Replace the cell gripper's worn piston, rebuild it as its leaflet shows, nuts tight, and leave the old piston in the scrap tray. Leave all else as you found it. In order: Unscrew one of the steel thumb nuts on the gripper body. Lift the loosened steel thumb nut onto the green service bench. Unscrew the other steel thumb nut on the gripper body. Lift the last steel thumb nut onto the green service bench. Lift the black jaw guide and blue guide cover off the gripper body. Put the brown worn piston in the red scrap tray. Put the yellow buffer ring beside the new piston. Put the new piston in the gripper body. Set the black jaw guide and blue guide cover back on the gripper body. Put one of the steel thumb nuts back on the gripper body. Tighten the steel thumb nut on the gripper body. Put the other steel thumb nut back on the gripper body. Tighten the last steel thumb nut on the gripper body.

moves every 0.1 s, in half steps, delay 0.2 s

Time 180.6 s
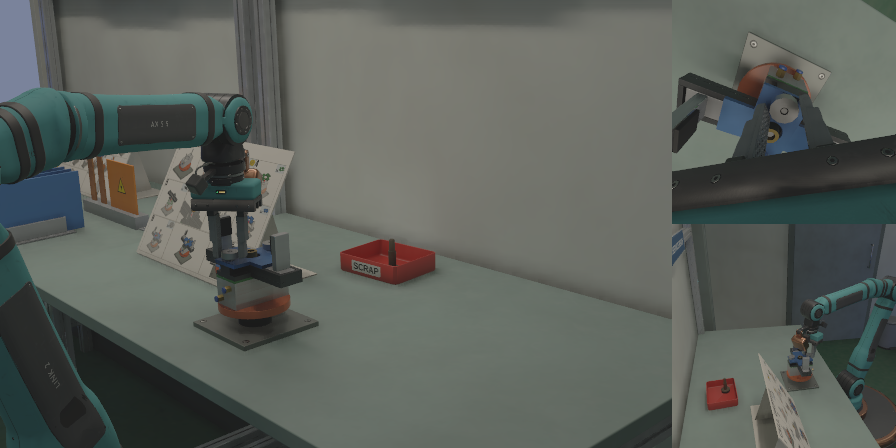C515 R448610615500600500401500512034

R500498500500370500500
R498498499500370500500
R498498499500370500500
R499500498498368501500
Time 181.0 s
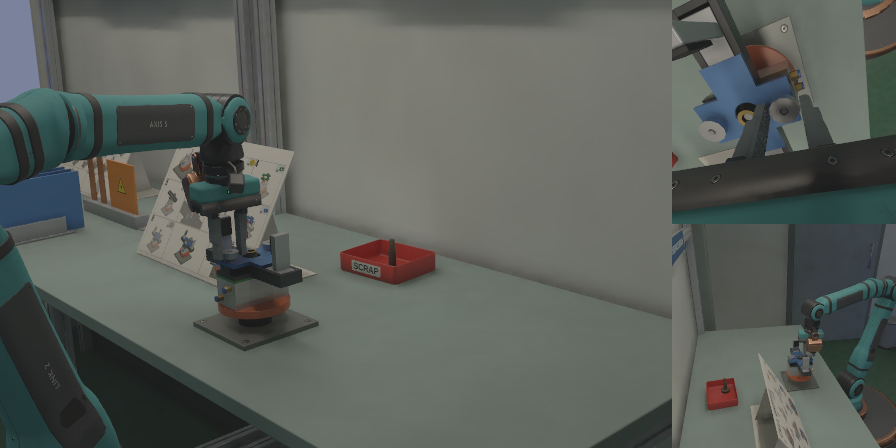C515 R448610616500600500423500437034

R499498498498368501500
R499498498500370500500
R500498500500380500500
R498498500500416500500
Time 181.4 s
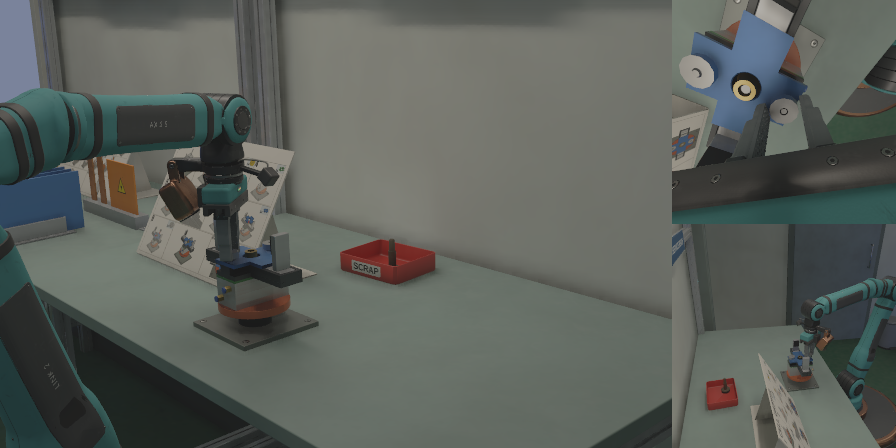C515 R448610615500600500492500400034

R498500499500456500466
R498498499
hold
hold
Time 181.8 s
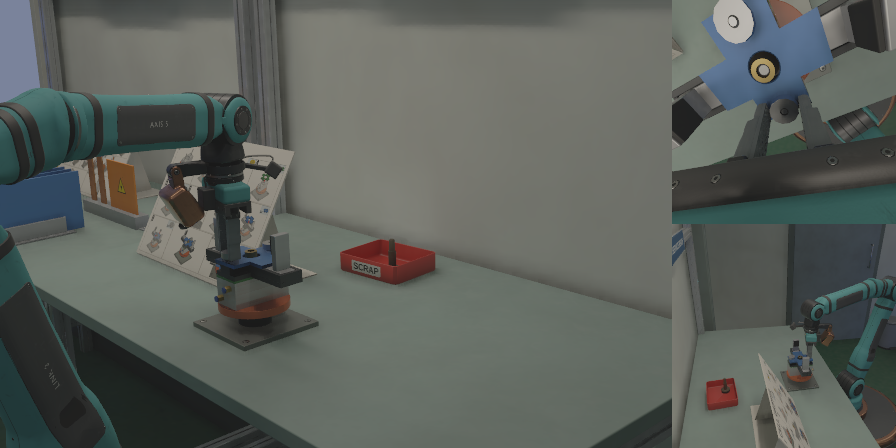C515 R448610615500600500547500412027

R498498499500510500500
R498498499500548500500
R498498499500590500500
R498498499500620500500
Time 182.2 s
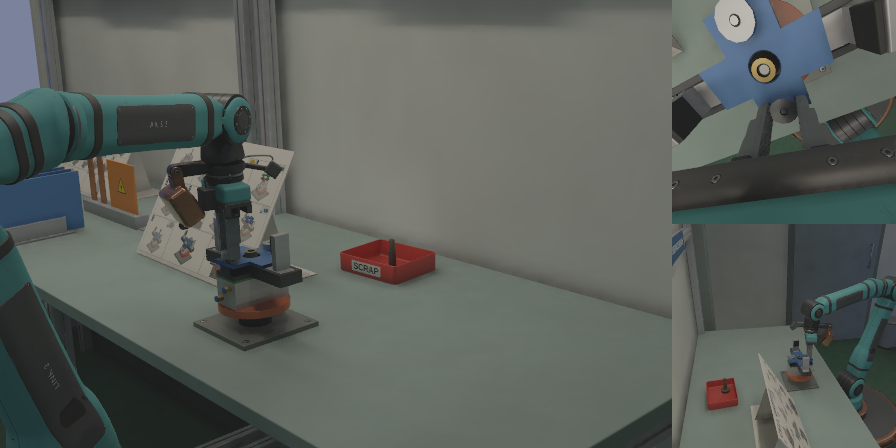C515 R448610615500600500547500412027

R498498499500630500500
R498498500500632500500
R500498500500630500500
R499498498500630500500
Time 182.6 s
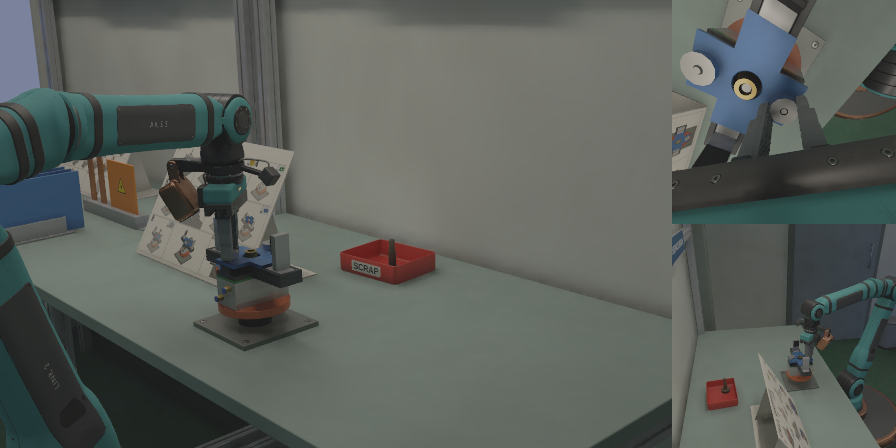C515 R448610615500600500476500403027

R499498498500630500500
R499498499500632500500
R498498499500632500500
R498498499500632500500
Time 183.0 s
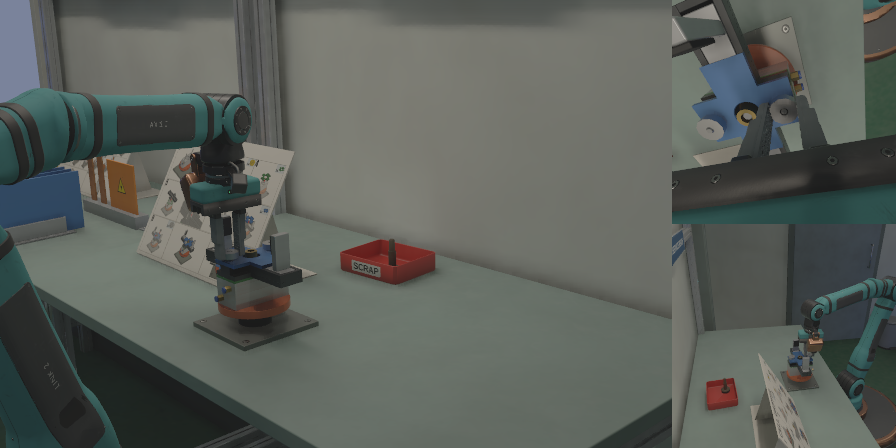C515 R448610615500600500414500450027

R498498500500632500500
R500498500500632500500
R500498500500630500500
R500498500500630500500
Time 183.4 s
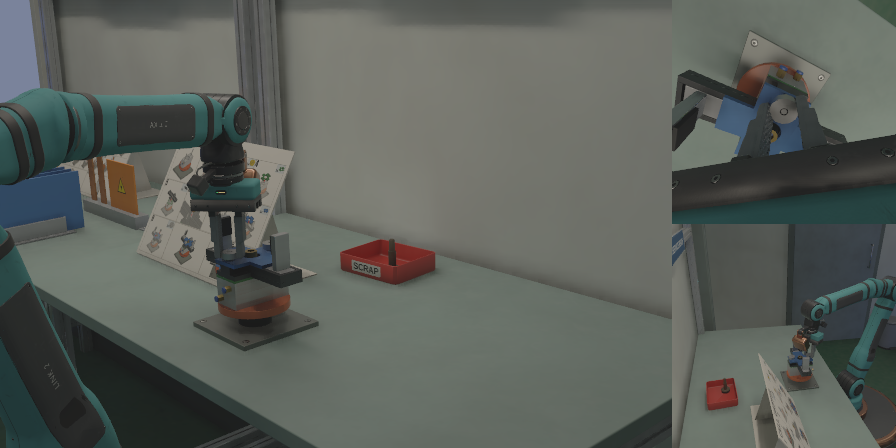C515 R448610615500600500404500528027

R500498500500630500500
R500498500500632500500
R500498500500632500500
R500498500500632500500
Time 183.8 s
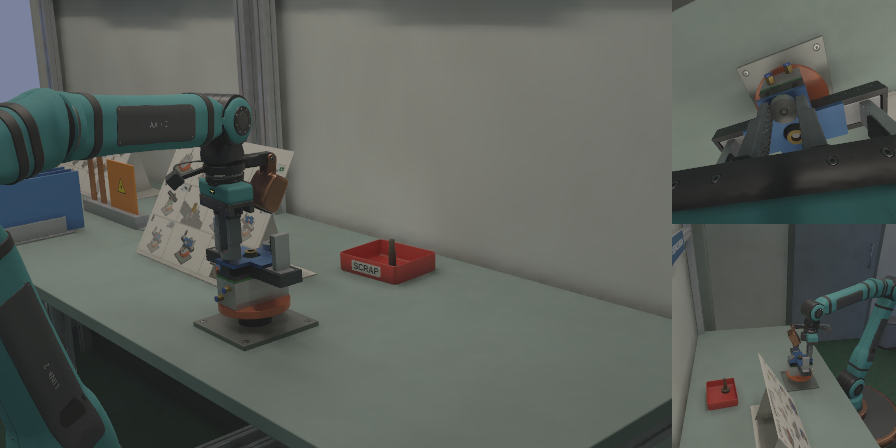C515 R448610615500600500453500588027

R500498500500632500500
R500498500500632500500
R500498498500630500500
R499498498500630500500
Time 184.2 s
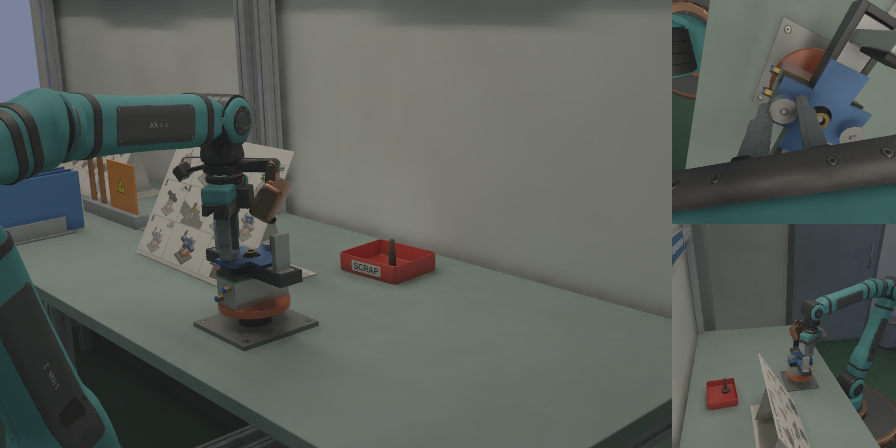C515 R448610615500600500532500595027

R499498498500630500500
R499498499500632500500
R498498499500632500500
R500498500500628500500
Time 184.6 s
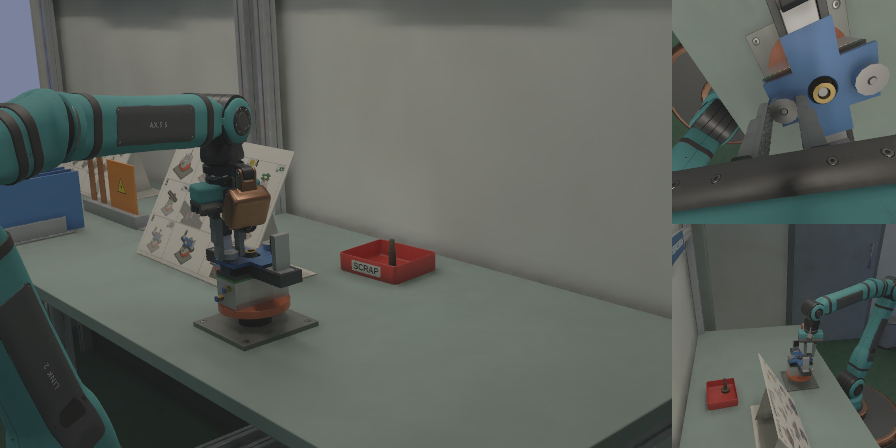C515 R448610615500600500590500543027

R500498500500594500500
R500498498500552500500
hold
hold
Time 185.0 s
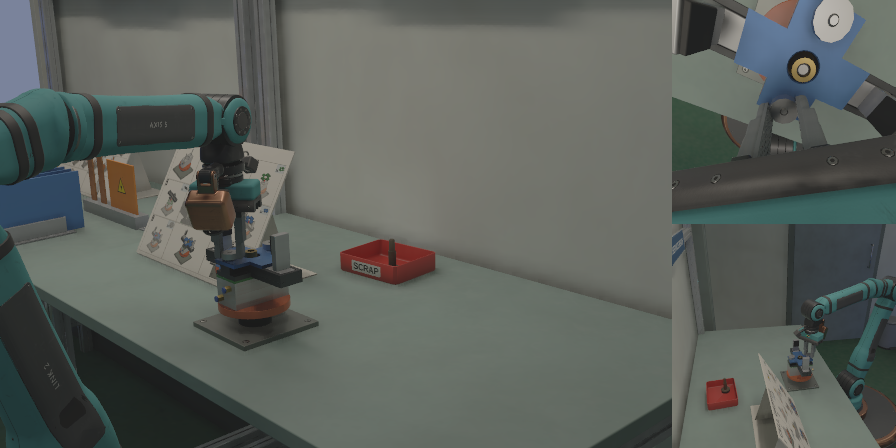C515 R448610615500600500597500476027

hold
R499498498500500500510
R499498498500500500507
R498498499500496500500
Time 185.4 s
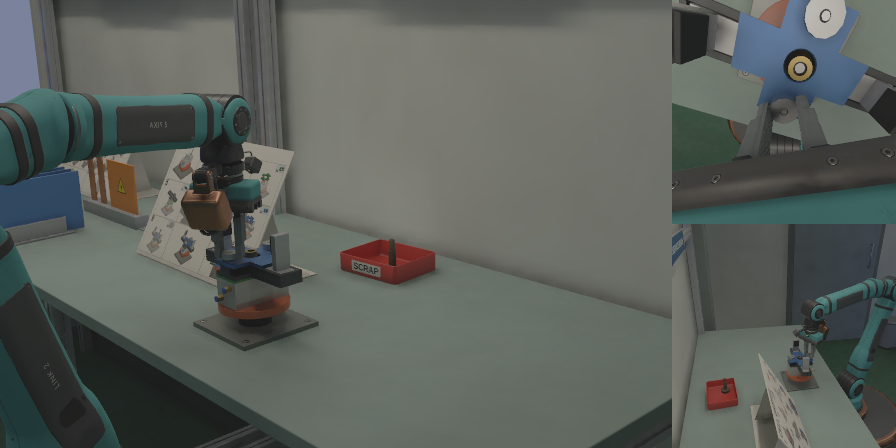C515 R448610615500600500596500472029

R498498501500464500500
R498498501500420500500
R500500500500386500500
R500500498500372500500
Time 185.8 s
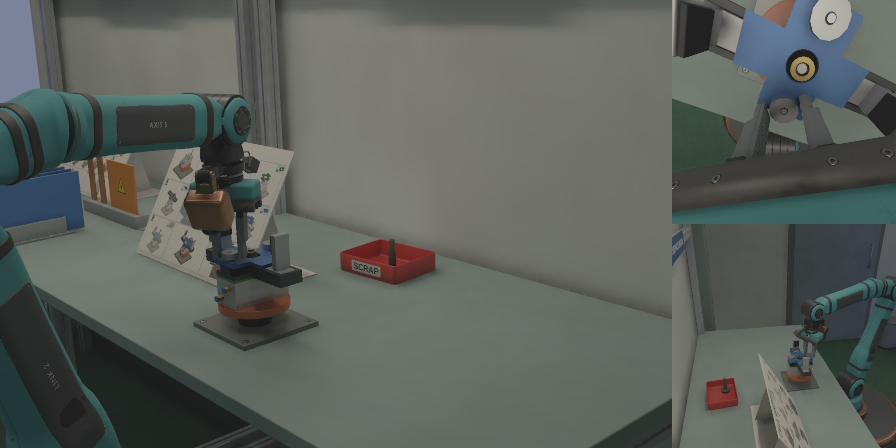C515 R448610615500600500599500483034

R498498498500370500500
R498498499500370500500
R498498499500370500500
R498498499501370498500
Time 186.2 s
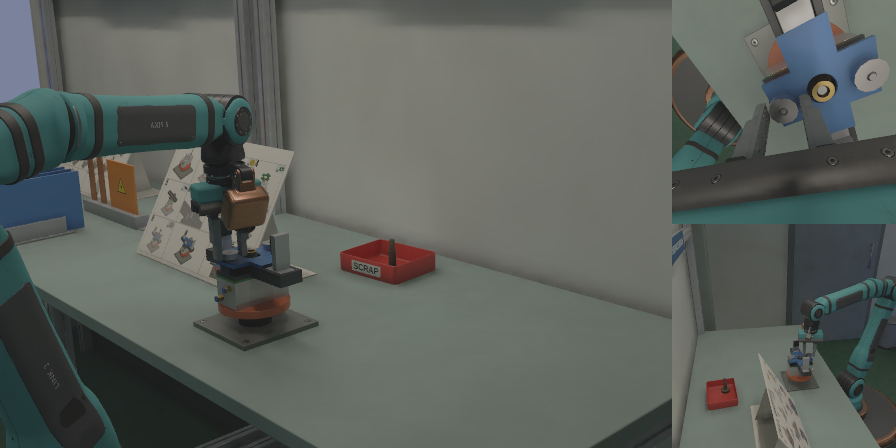C515 R448610615500600500583500556034

R499498498502370499500
R499498498502368499500
R499498498500368500500
R498498500500370500500
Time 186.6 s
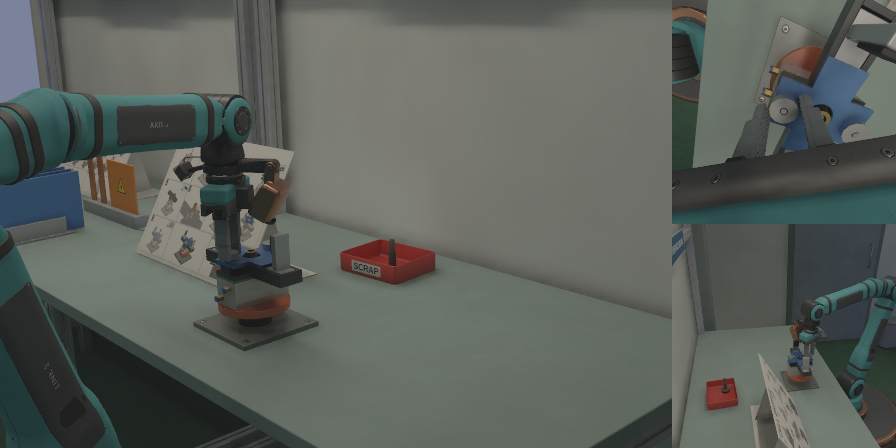C515 R448610615500600500527500596034

R498498500500370500500
R498498499500370500500
R499498497500370500500
R499498499500370500500
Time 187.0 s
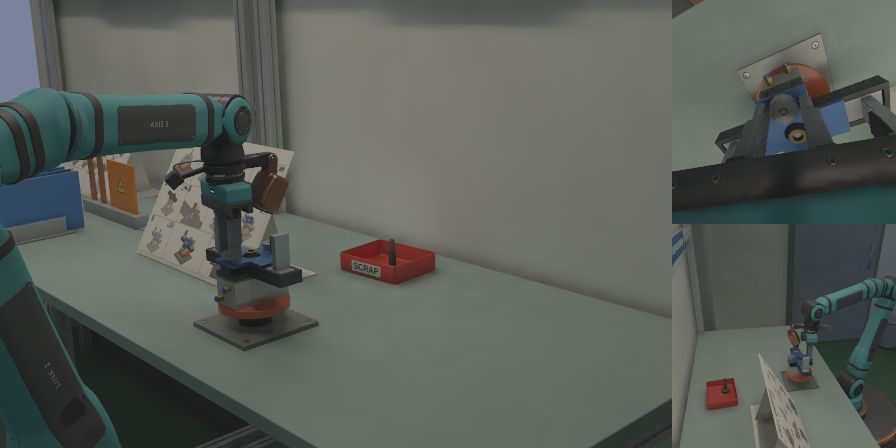C515 R448610615500600500441500581034

R499500498501370502500
R500500500501368502500
R500498498500368500500
R498498500502370500500
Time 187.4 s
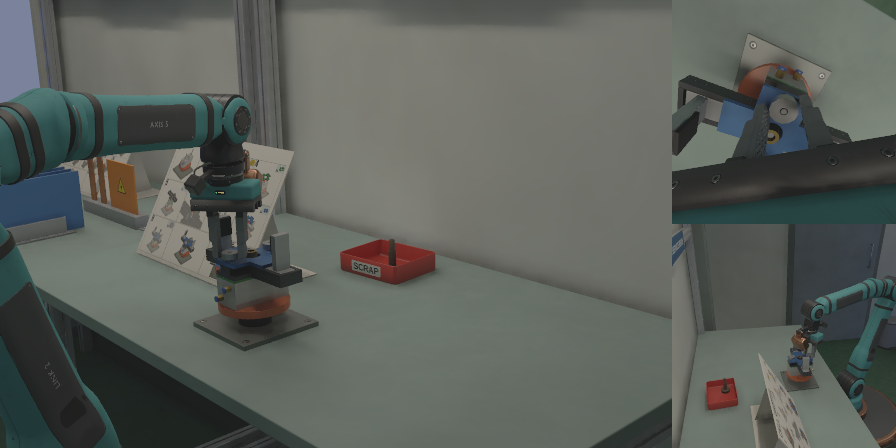C515 R448610615500600500401500514034

R498498500502370500500
R498498499500370500500
R498498499500370500500
R499498499500370500500
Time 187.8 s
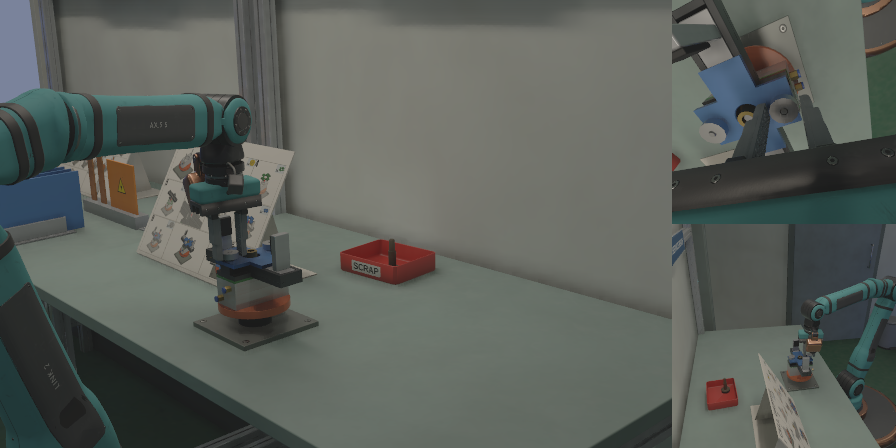C515 R448610615500600500421500438034

R499498498500370500500
R499498498500368500500
R500498498500368500500
R500500500498392500500
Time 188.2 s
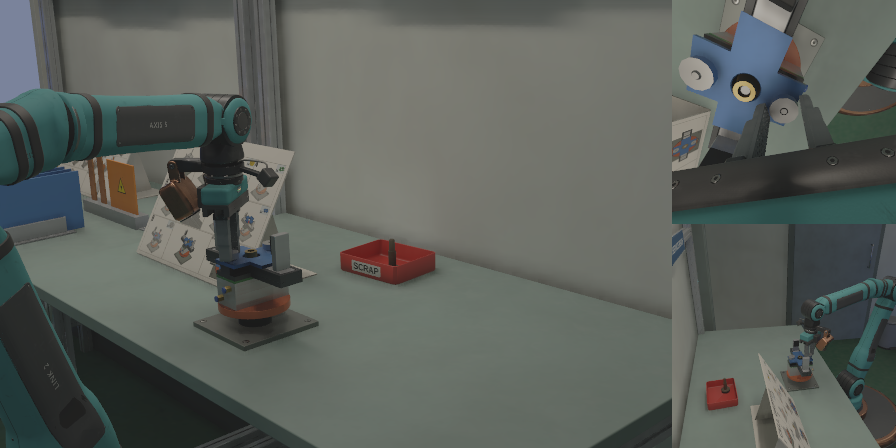C515 R448610615500600501490501401034

R500500500498434500500
R498498499498470499466
R498498499
hold
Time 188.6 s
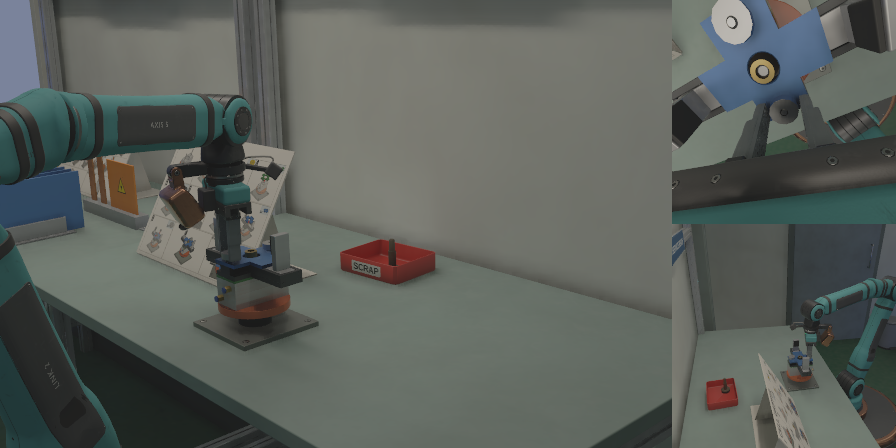C515 R448610615500600500546500411034

hold
R498498499500524500500
R498498499500568500500
R498498499500606500500
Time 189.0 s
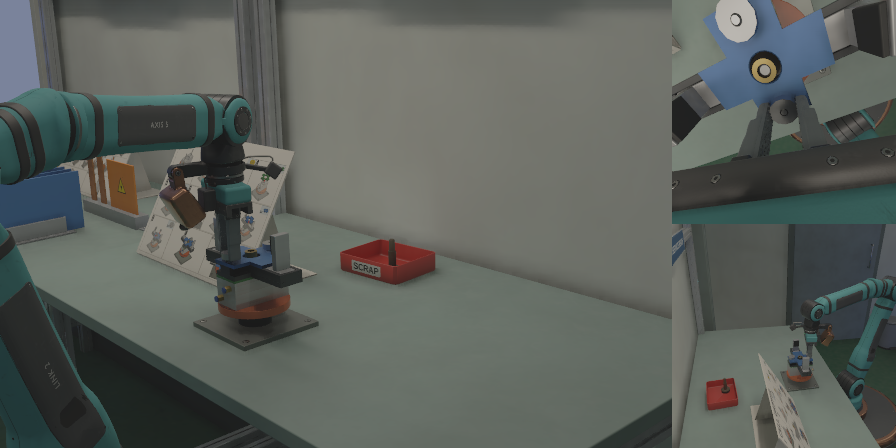C515 R448610615500600500548500412027

R498498499500626500500
R498498500500630500500
R498498500500630500500
R498498498500630500500
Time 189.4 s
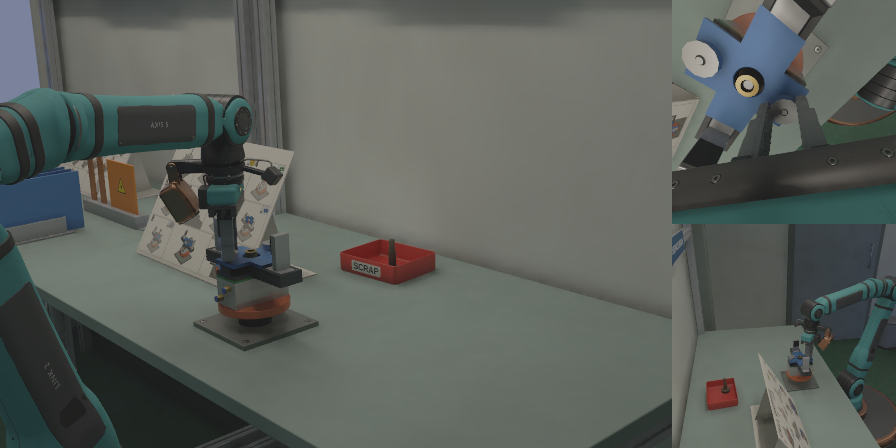C515 R448610615500600500488500401027

R497498499500632500500
R497498500500632500500
R499498499500632500500
R498498499500630500500
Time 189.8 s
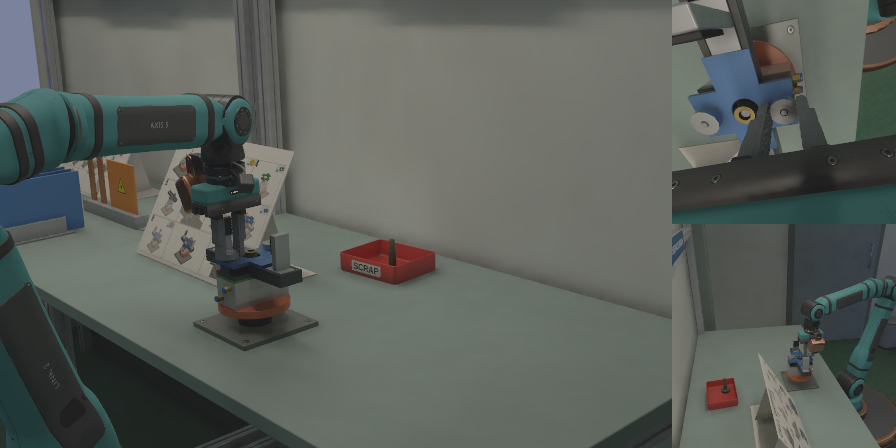C515 R448610615500600500420500440027

R500498500500630500500
R500498500500632500500
R500498500500632500500
R500498500500632500500
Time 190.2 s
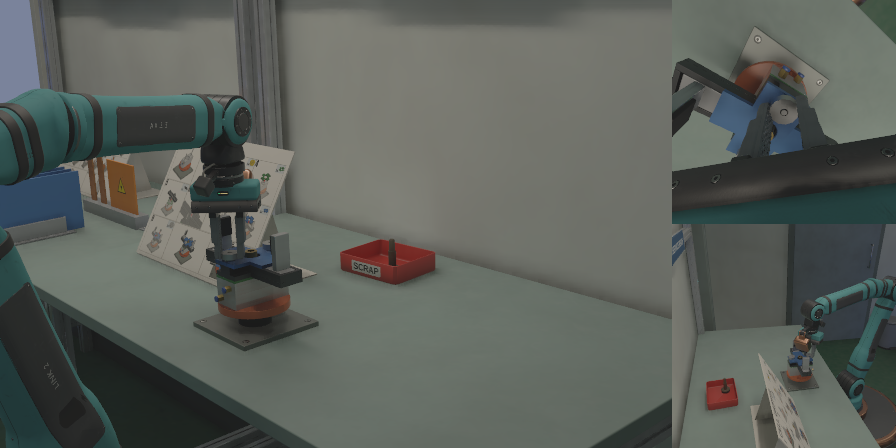C515 R448610615500600500401500516027

R500498500500630500500
R500498500500630500500
R500498500500632500500
R500498500500632500500
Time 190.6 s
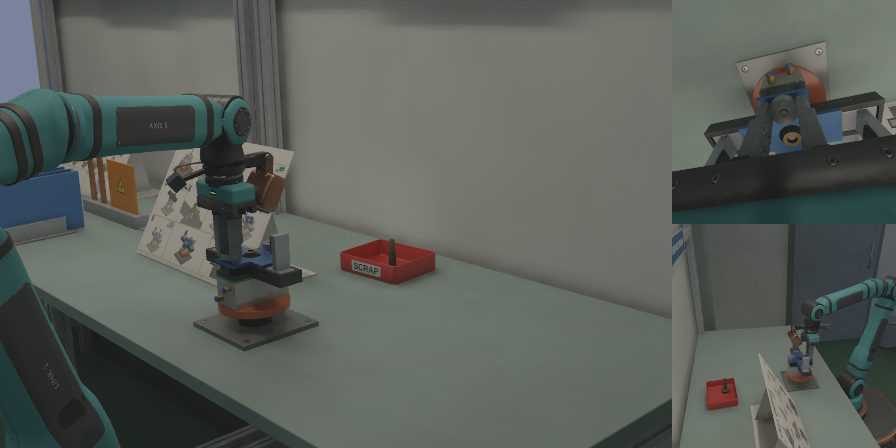C515 R448610615500600500443500582027

R500498500500632500500
R500498500500630500500
R500498500500630500500
R499498498500632500500
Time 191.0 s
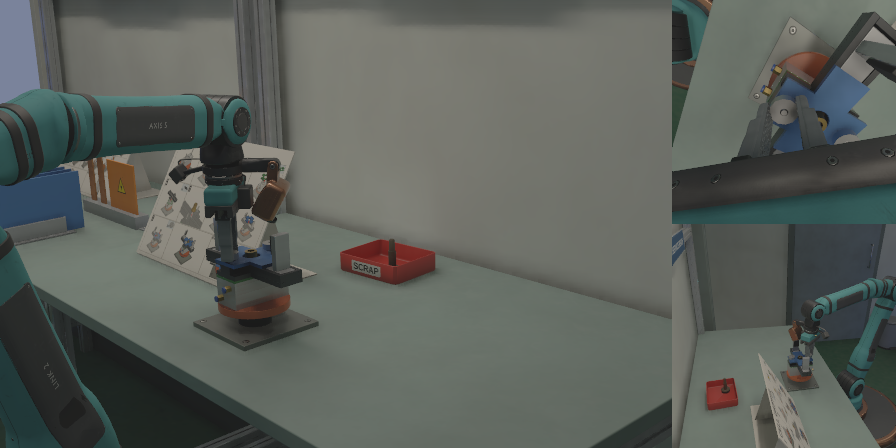C515 R448610615500600500520500598027

R499498498500632500500
R499498498500632500500
R500498497499630502500
R501498498499630502500
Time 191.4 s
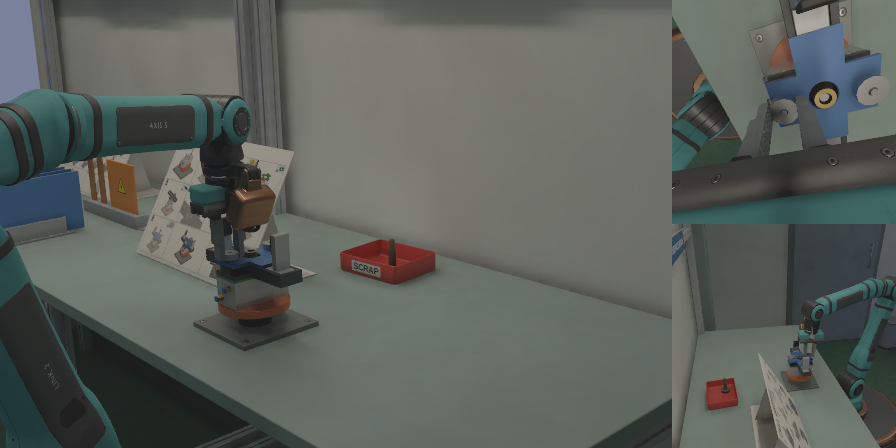C515 R448610615500600500585500553027

R501498498500618500500
R500498498500578500500
hold
R500498498500510502500
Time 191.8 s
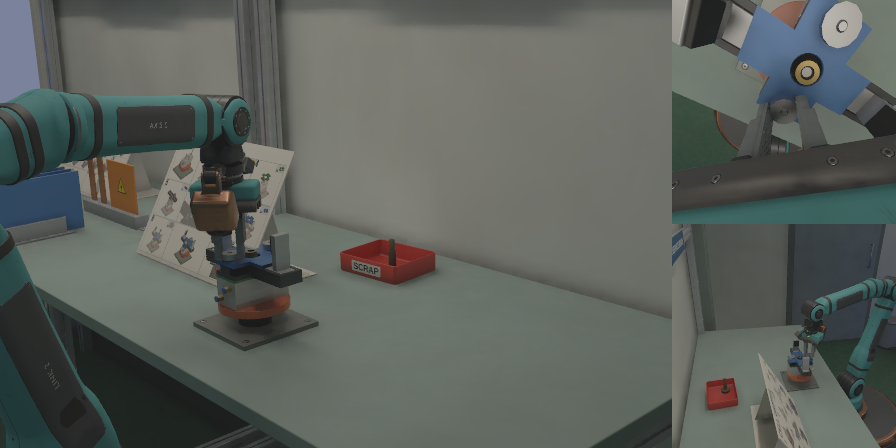C515 R448610616500600500598500481027

hold
hold
R499498498500500500510
R499498498500500500507
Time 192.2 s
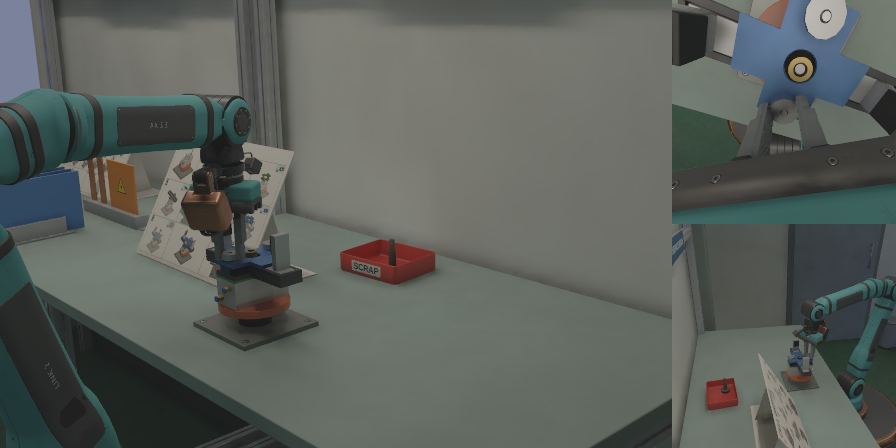C515 R448610616500600500596500472027

hold
hold
R498498499500484500500
R498498499500444500500
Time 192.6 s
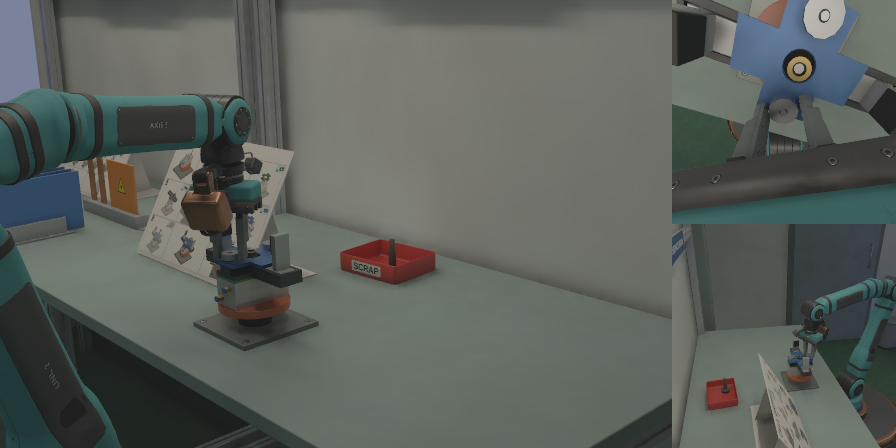C515 R448610615500600500596500471034

R498498499500402500500
R498498500500376500500
R498498500500368500500
R498498500500366500500
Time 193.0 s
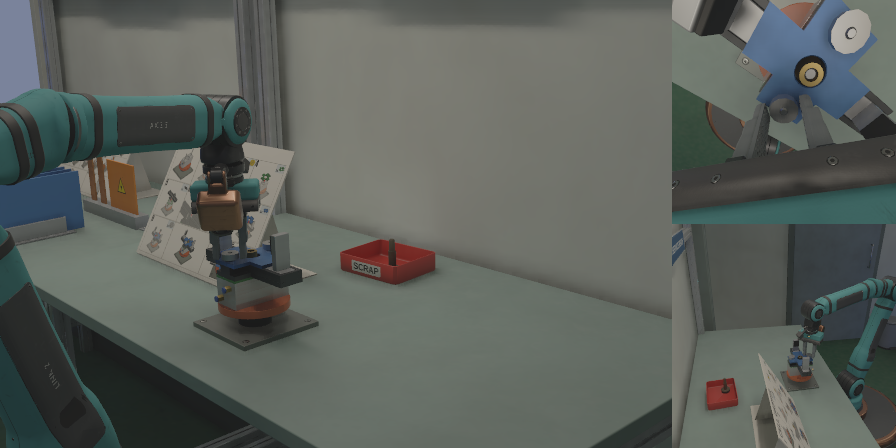C515 R448610615500600500600500509034

R499498497500364500500
R499498497500364500500
R499498499500366500500
R500498500500366500500
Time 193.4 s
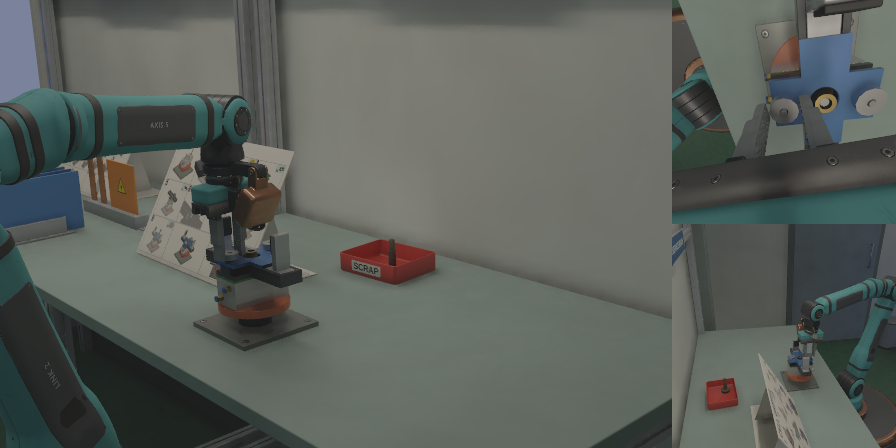C515 R448610615500600500561500579034

R500500500500366500500
R500498500502366500500
R498498498502366500500
R499498498502366501500
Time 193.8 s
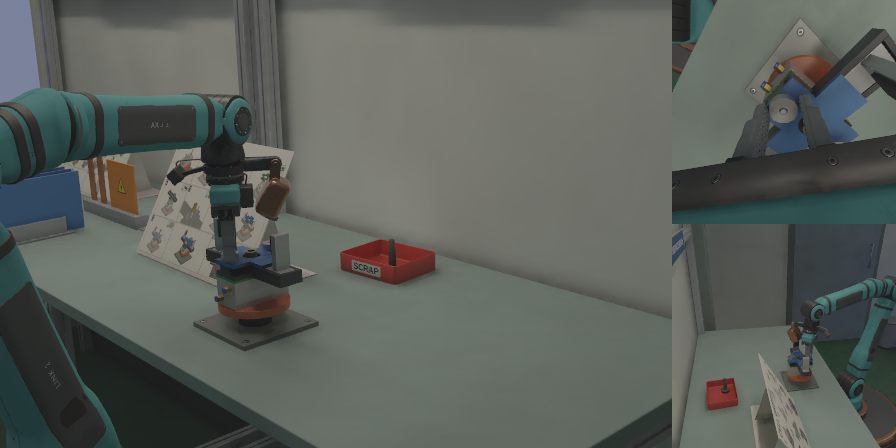C515 R448610615500600499483501599034

R498498499500364500500
R498498499500364500500
R499498498500364500500
R499498498500366500500
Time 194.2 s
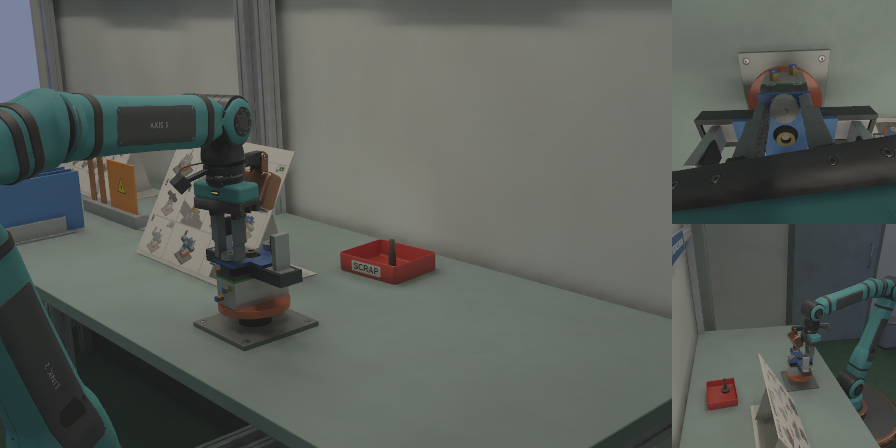C515 R448610615500600500416500554034

R498498499500366500500
R498498500500382500500
R498500500500422500500
R500500500500462500466
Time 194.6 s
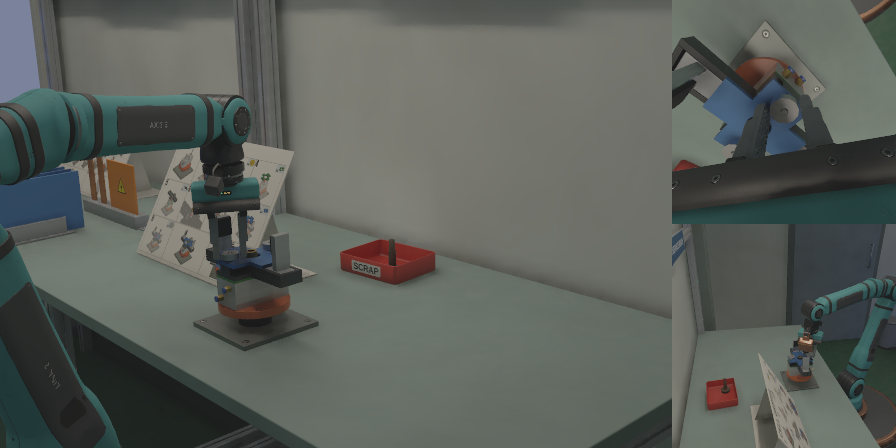C515 R448610615500600500403500475034

hold
hold
hold
R498498499500518500500
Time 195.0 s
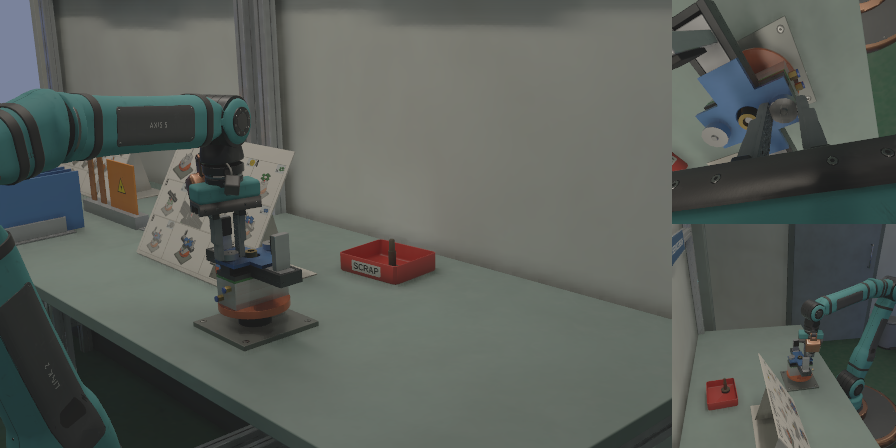C515 R448610615500600500413500452027

R498498499500558500500
R498498499500598500500
R499498497500622500500
R498498498500628500500
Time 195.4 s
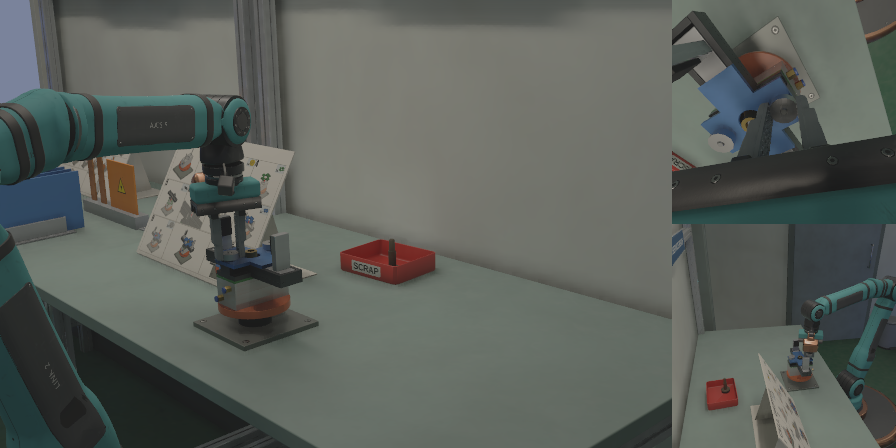C515 R448610615500600500405500470027

R500498498500630500500
R500498498500630500500
R499498498500630500500
R499498498500630500500
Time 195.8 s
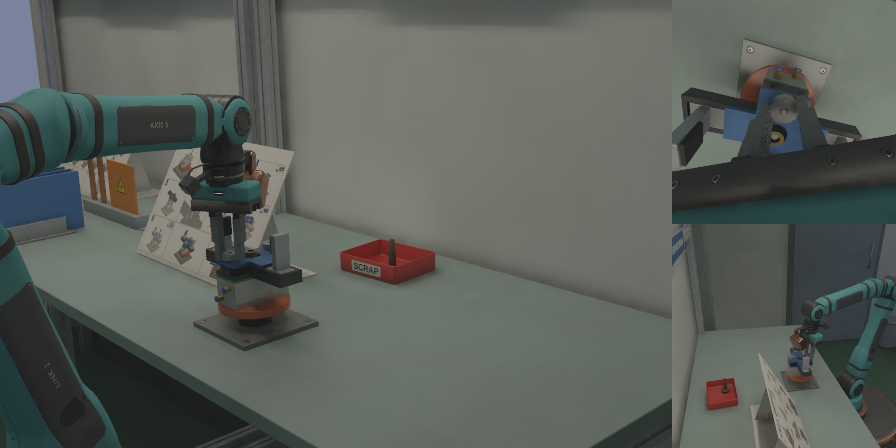C515 R448610615500600500411500546027

R499498499500630500500
R498498499500630500500
R498498499500630500500
R498498500500630500500
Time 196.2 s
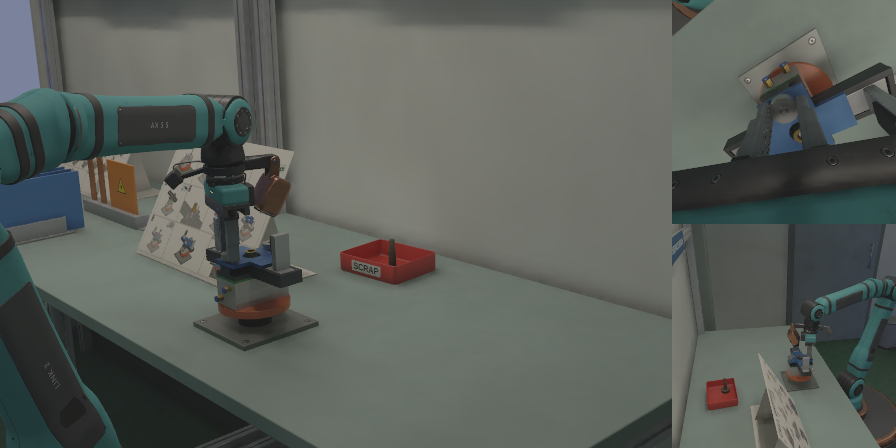C515 R448610615500600500461500592027

R498498500500630500500
R498498498500622500500
R499498498500600500500
R499498498500580500500
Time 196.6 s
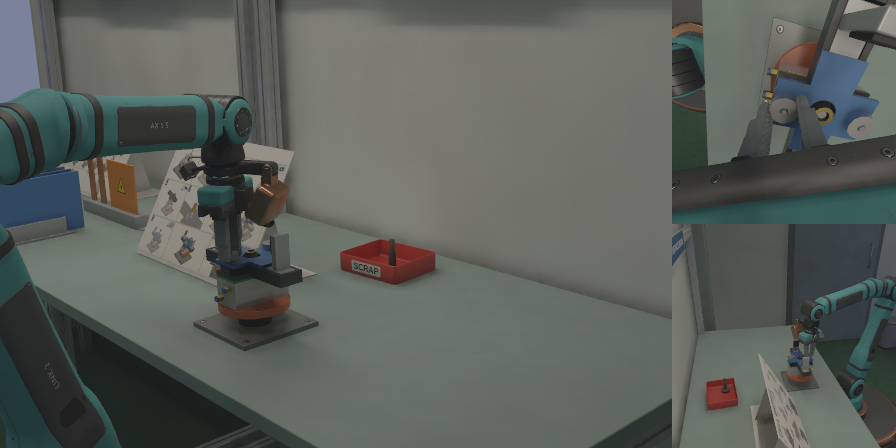C515 R448611615499600500548500588027

R499498499500568500500
R498498499500566500500
R498498499500564500500
R498498499500564500500
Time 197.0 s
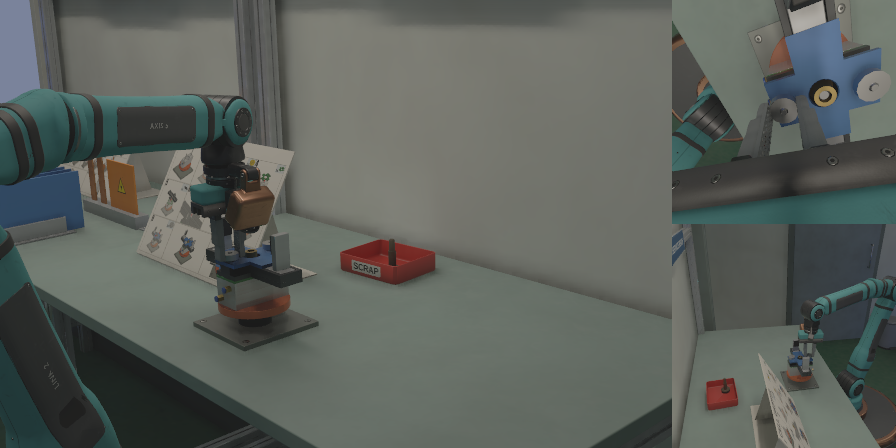C515 R448611615500600500581500558027

R498498499500566500500
R498498499500558500500
R498498500500538500500
hold
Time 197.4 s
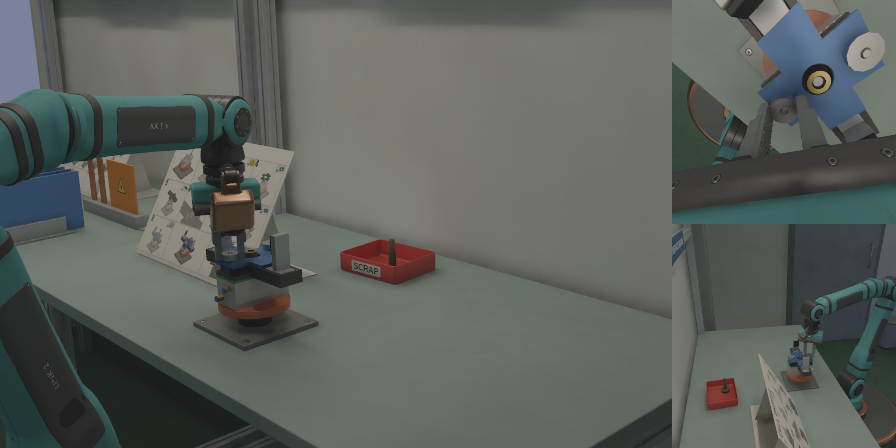C515 R448611615500600500597500523027

hold
hold
R498498500500504500510
R498498500500504500509
hold
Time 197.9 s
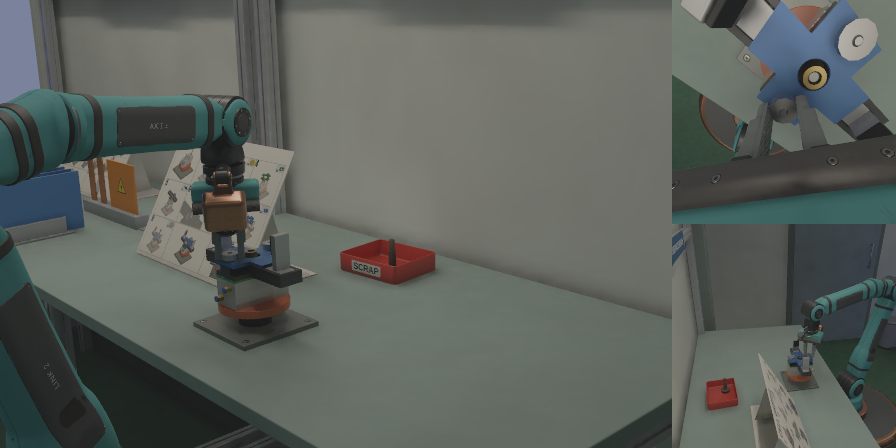C515 R448611615500600500600500509027

R500498498
hold
R500482498
R498462500500500500540
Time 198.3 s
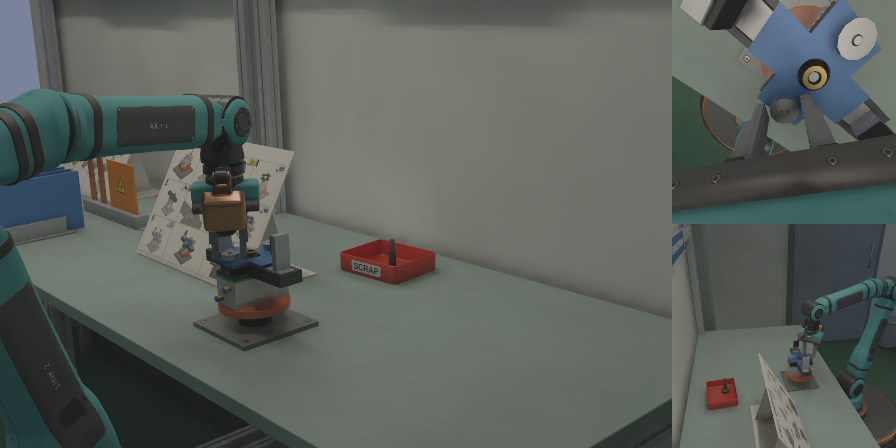C515 R448610615500600500600500507036

R498426500500500500540
R498394500500500500540
R498372498500500500540
R498364498500500500530
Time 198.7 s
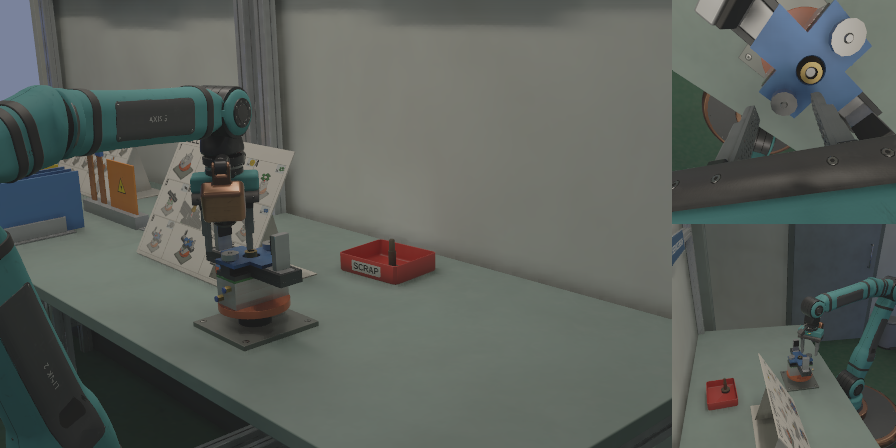C515 R448605615500600500600500507068

R500366500
R500374500
R500400500
R498430498
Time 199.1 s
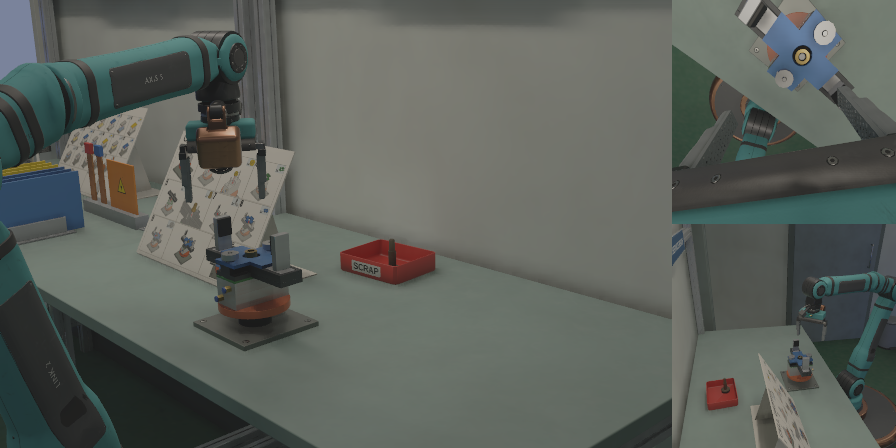C515 R448582615500600500600500507110

R498462498
R498482500
hold
hold
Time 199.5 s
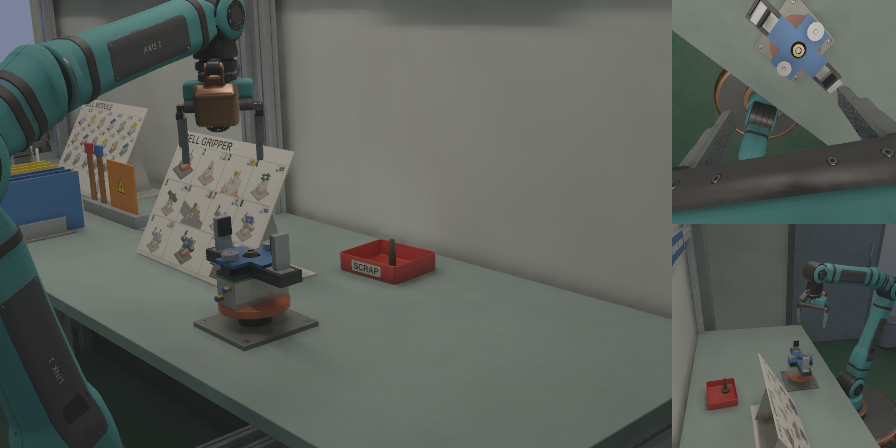C515 R448568615500600500600500507110

R498498498
hold
hold
hold
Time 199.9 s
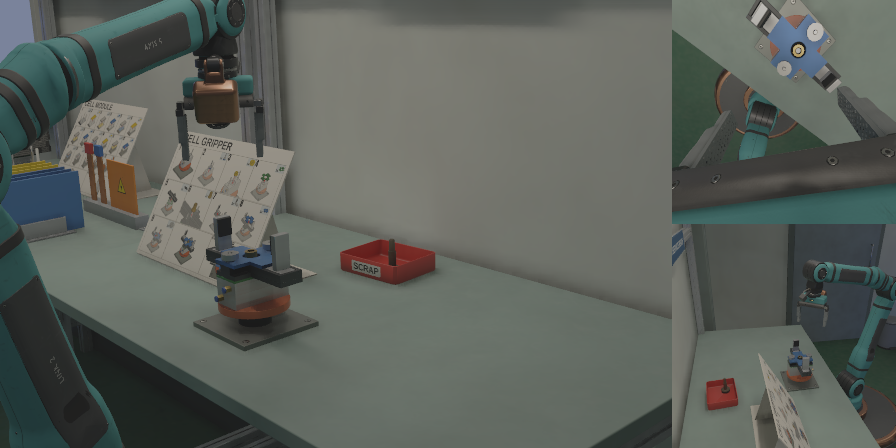C515 R448567616500600500600500507110

hold
hold
hold
hold
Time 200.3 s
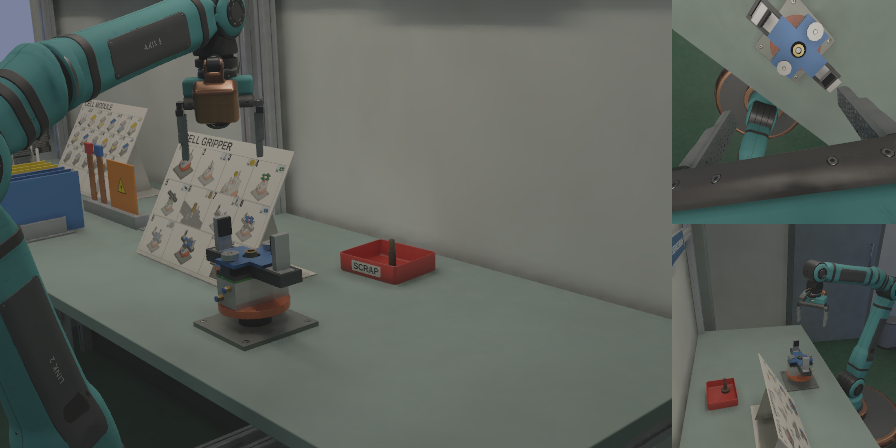C515 R448567615500600500600500507110

hold
hold
hold
hold
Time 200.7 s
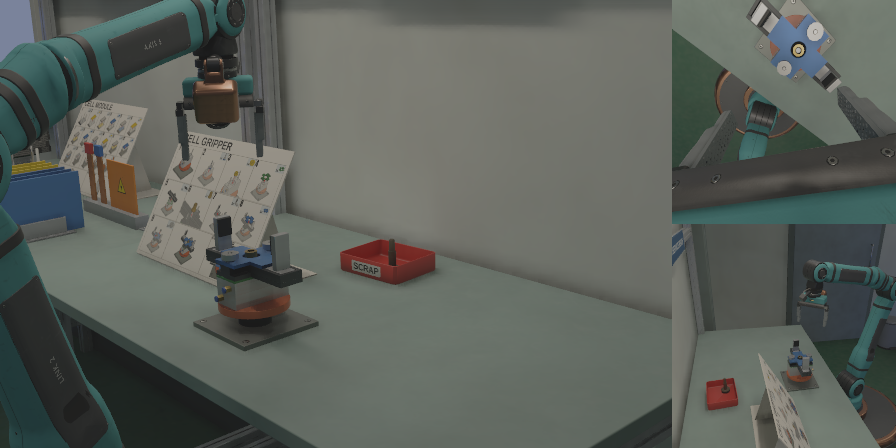C515 R448567615500600500600500507110

done
